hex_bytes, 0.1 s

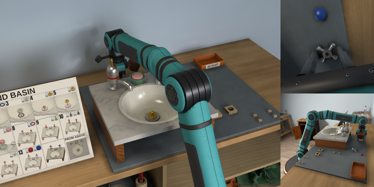R -127 898 1353, 0 100 0, -28 0 96, 52. Camera 924, -2 58 81, 100 3 0

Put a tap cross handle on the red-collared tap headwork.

800800800800800800B61
